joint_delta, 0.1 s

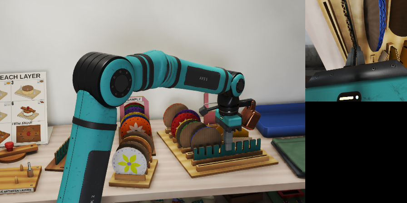R joints 46 14 95 0 71 31, 560 -525 62, 0 0 -100, 98 21 0, 5. Camera -861 -190 716, 95 -6 -32, -7 -100 -3

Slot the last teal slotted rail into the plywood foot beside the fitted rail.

R498491473500536502495
